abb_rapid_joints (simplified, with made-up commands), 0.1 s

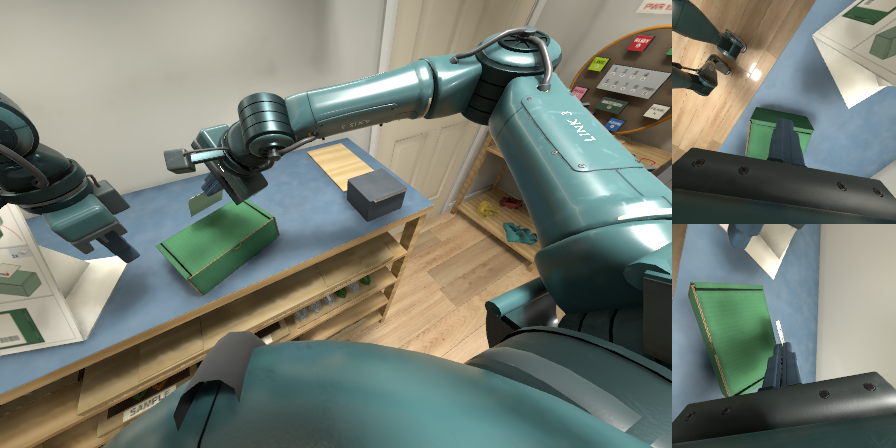R joints 106 25 -102 107 -113 43 -28, 507 61 176, 51 56 -65, 58 34 74, 0. L joints 117 48 -110 112 -76 84 1, 429 200 141, 5 2 -100, 86 51 6, 0. Torso joints 406. Base. Head -22 46. Camera 104 -30 430, 65 -26 -72, -37 -93 0
T_ROB_R: MoveAbsJ [106.4,25.3,-101.9,107.5,-113.5,42.7,-28.2], v10, fine, tool0;
T_ROB_R: g_MoveTo 0.2;
T_ROB_L: MoveAbsJ [117.3,47.5,-109.9,111.6,-76.2,83.8,0.9], v10, fine, tool0;
T_ROB_L: g_MoveTo 0.0;
Set_torso [406.1];
Set_base [0.0,0.0,0.0];
Set_head [-21.8,45.9];

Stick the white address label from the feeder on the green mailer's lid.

T_ROB_R: MoveAbsJ [106.0,25.4,-102.1,107.6,-114.1,42.6,-27.9], v20, fine, tool0;
T_ROB_R: g_MoveTo 0.0;
T_ROB_L: MoveAbsJ [117.0,47.0,-109.8,110.8,-76.2,83.7,0.7], v40, fine, tool0;
Set_base [0.1,0.0,0.0];
Set_head [-21.6,45.8];
